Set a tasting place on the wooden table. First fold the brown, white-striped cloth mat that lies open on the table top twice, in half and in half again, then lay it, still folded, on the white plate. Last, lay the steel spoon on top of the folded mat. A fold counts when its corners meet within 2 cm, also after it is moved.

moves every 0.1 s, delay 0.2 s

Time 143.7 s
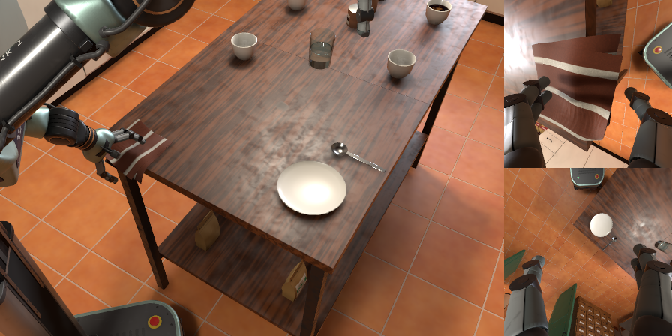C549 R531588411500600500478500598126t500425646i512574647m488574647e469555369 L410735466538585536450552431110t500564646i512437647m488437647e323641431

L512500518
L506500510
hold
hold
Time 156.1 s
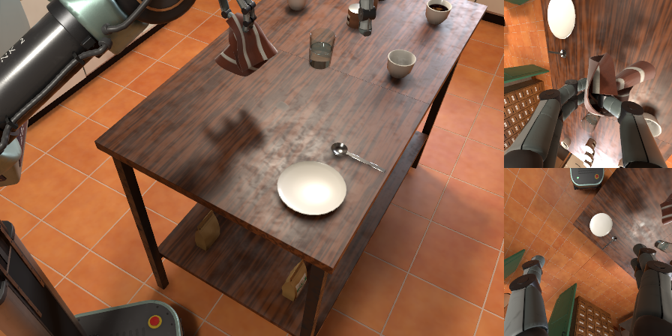C549 R531587412500600500478500598126t500425646i512574647m488574647e468554369 L491664515541587474426549547001t500512646i512495648m488494648e393634508

hold
L499498498
hold
hold
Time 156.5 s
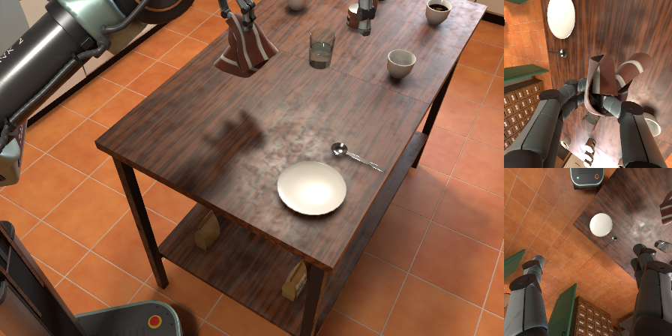C549 R531588412500600500478500598126t500425646i512574647m488574647e468555369 L490664515541587474426549547001t500512646i512495648m488494648e393634508

hold
hold
hold
hold
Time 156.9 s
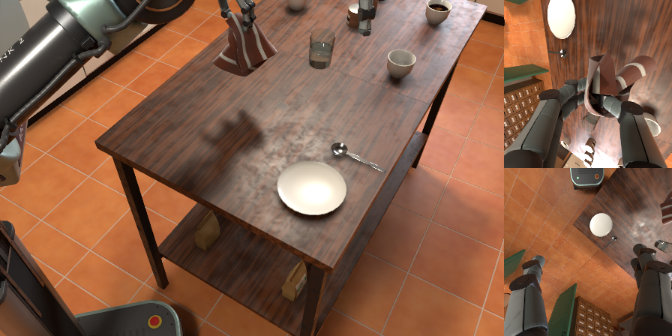C549 R531587412500600500478500598126t500425646i512574647m488574647e468555369 L490664515541587474426549547001t500512646i512495648m488494648e392634508

hold
hold
hold
L499498498
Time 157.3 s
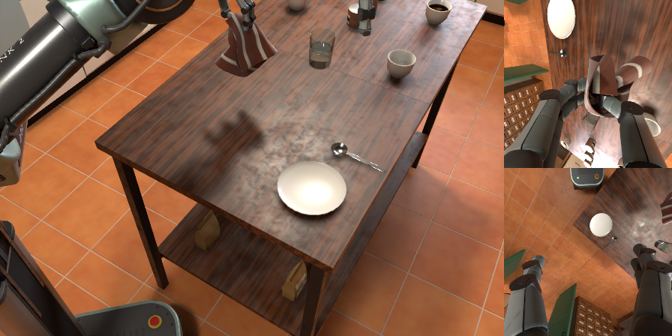C549 R531588412500600500478500598126t500425646i512574647m488574647e468555369 L490664515541587474426549547001t500512646i512495648m488494648e392634508

hold
hold
hold
hold
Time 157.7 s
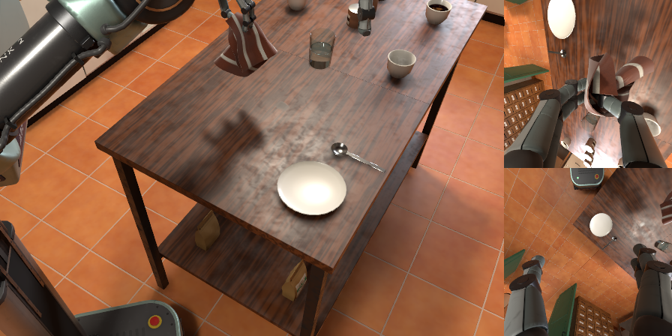C549 R531588412500600500478500598126t500425646i512574647m488574647e468555369 L490664515541587474426549547001t500512646i512495648m488494648e393634508

hold
hold
L500510497500497499500
L502522494499494498500
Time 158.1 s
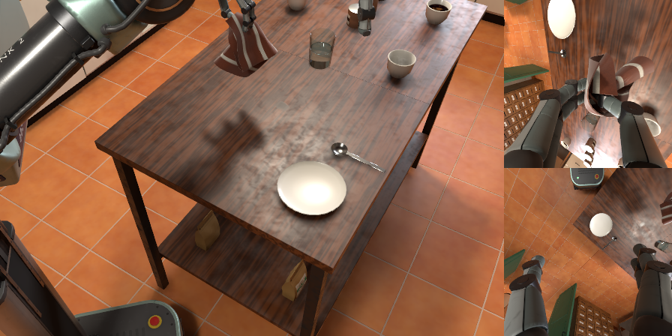C549 R531588412500600500478500598126t500425646i512574647m488574647e468555369 L491664515541587474426549547001t500512646i512495648m488494648e393634508

L502531492499492498500
L502531491499492498500
L499531487499492497500
L495527482499491497500
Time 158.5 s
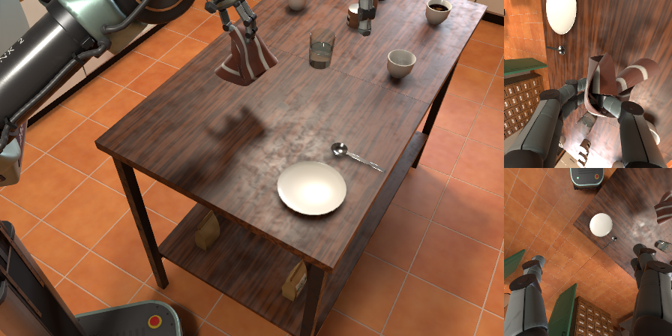C549 R531588412500600500478500598126t500425646i512574647m488574647e468555369 L492674513545586477424551540001t500512646i512495648m488494648e390637506

L491522477499492497500
L488517474500493498500
L486515472500493498500
L486514472499494498500
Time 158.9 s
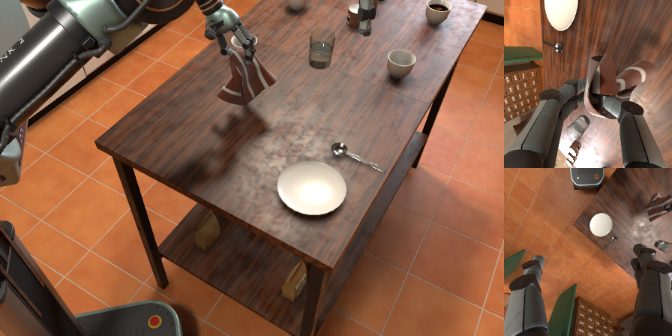C549 R531587412500600500478500598126t500425646i512574647m488574647e468554369 L489686505551584481421554529001t500512646i512495648m488494648e381644501

L485513473499495498500
L484511475500496499500
L483510476500498499500
L483509477
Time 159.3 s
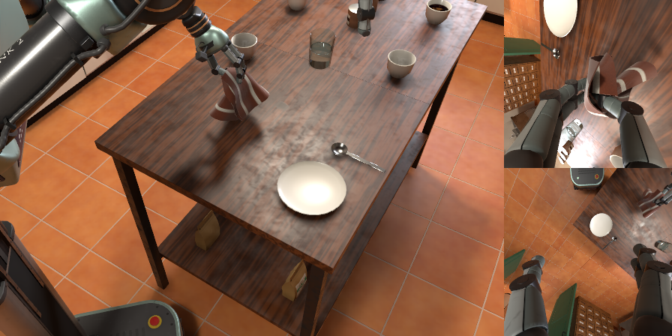C549 R531588412500600500478500598126t500425646i512574647m488574647e469555369 L484692494554583485421556522001t500512646i512495648m488494648e372647496

L482508477
L482507478
L483507479
L485506482
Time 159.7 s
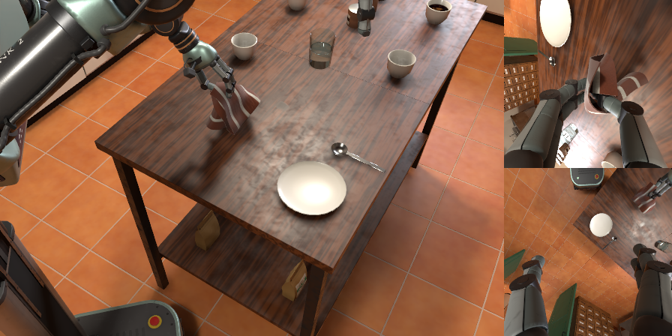C549 R531588412500600500478500598126t500425646i512574647m488574647e469555369 L478695486555582485421557522001t500512646i512495648m488494648e366648494

L490503489
hold
L499499499
hold
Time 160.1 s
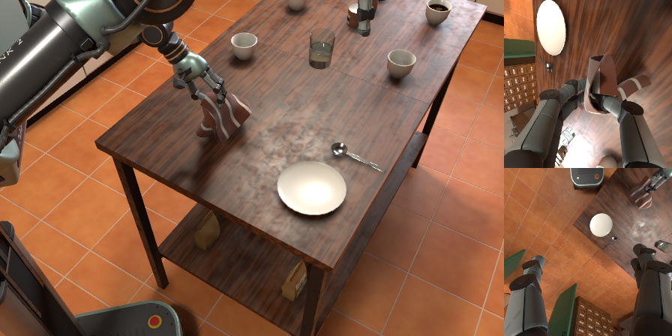C549 R531588411500600500478500598126t500425646i512574647m488574647e469555369 L473697480555582485421557522001t500512646i512495648m488494648e361649491

hold
hold
hold
hold
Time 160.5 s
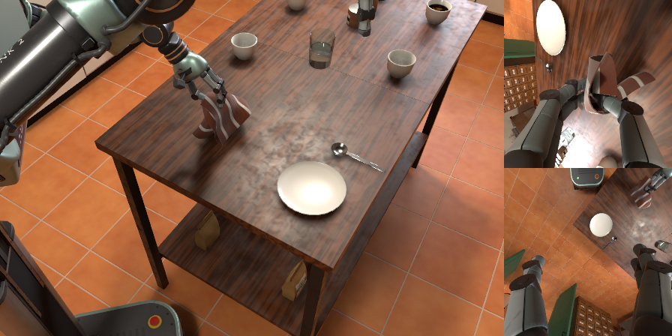C549 R531588412500600500478500598126t500425646i512574647m488574647e469555369 L473698481555582485421557522001t500512646i512495648m488494648e361649491

hold
L499499499500499500500
hold
hold
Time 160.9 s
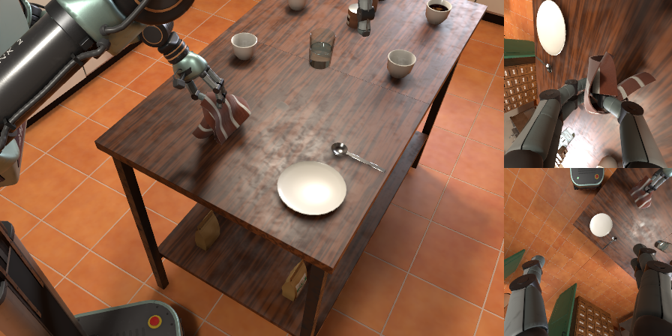C549 R531588412500600500478500598126t500425646i512574647m488574647e469555369 L473698480555582485421557522001t500512646i512495648m488494648e361649491

hold
hold
hold
hold
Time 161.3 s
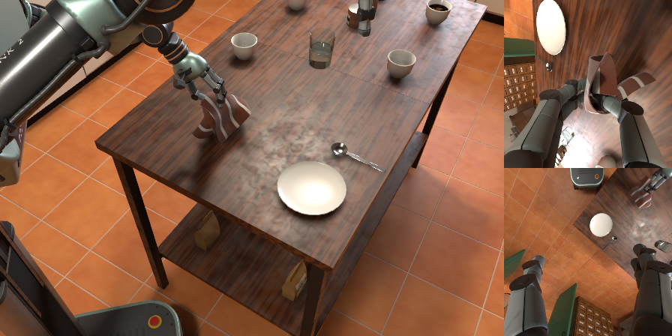C549 R531588412500600500478500598126t500425646i512574647m488574647e469555369 L473698480555582485421557521001t500512646i512495648m488494648e361649490

hold
L502489505500501501500
L506478513501501502500
L509469520501502503500
L511464525501502504500
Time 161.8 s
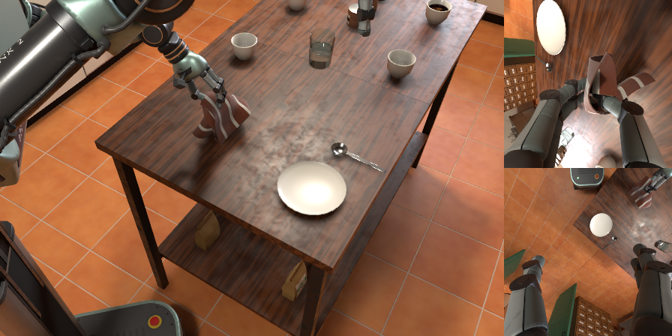C549 R531588411500600500478500598126t500425646i512574647m488574647e469555369 L473696481554583485420557521001t500512646i512495648m488494648e361648492

L511463528501502504500
L509463530501503504500
L506468534502503503500
L504473537502504503500
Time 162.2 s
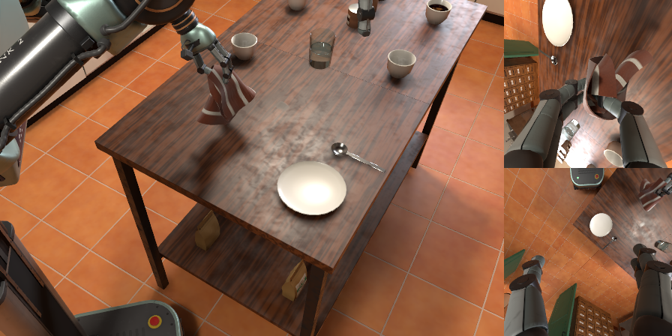C549 R531588412500600500478500598126t500425646i512574647m488574647e469555369 L478683491550585485418552524001t500512646i512495648m488494648e369638504

L502477540501504502500
L501480542501505502500
L497485542501504503500
L494489539501504503500
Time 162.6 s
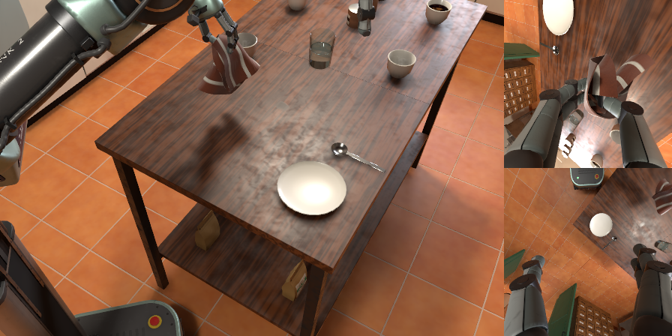C549 R531588412500600500478500598126t500425646i512574647m488574647e469555369 L480672507545588484417548530001t500512646i512495648m488494648e374626513

L490493536502503503500
L488495533502502502500
L487497529502502502500
L489498523
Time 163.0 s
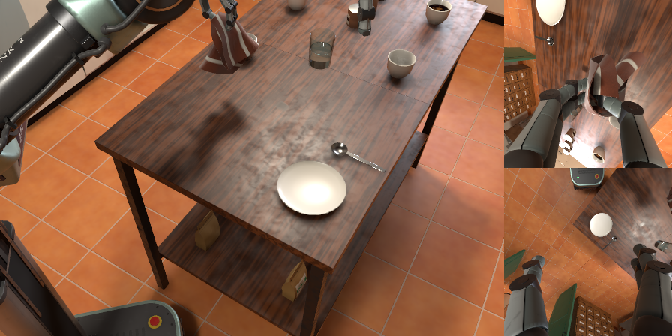C549 R531588412500600500478500598126t500425646i512574647m488574647e469555369 L478667526540590483417544535001t500512646i512495648m488494648e377619517

L493499513501501501500
hold
hold
hold
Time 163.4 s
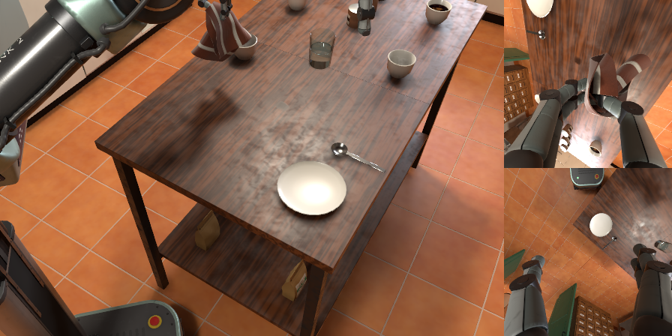C549 R531587412500600500478500598126t500425646i512574647m488574647e469554369 L475667534538591483417542537001t500512646i512495648m488494648e377617518

hold
hold
L497498498
hold
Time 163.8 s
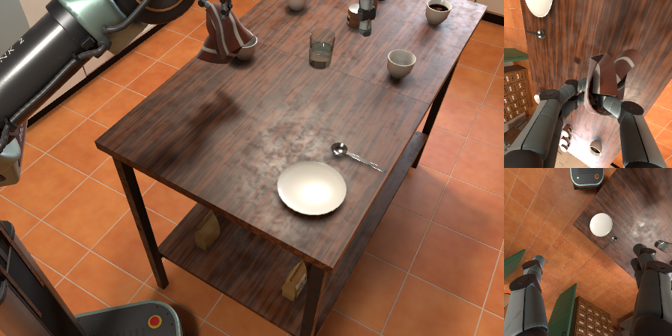C549 R531588412500600500478500598126t500425646i512574647m488574647e469555369 L475667534538591483417542538001t500512646i512495648m488494648e377618518

hold
hold
hold
hold
